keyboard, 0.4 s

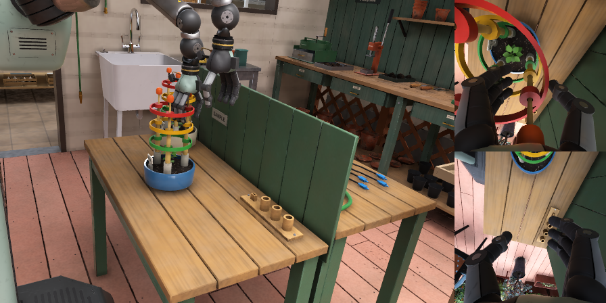R -1 280 1081, 0 100 0, 62 0 79, 62, tips 0 -41 145, 23 39 147, 0 39 147, -23 39 147. L -101 392 1264, 0 100 0, 67 0 74, 61, tips 0 40 145, 23 -39 147, 0 -38 147, -23 -39 147. Base. Camera 1363, 4 38 93, 100 -10 0

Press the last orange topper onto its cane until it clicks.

R> a1 r1 s1 x1 L> a1 f11
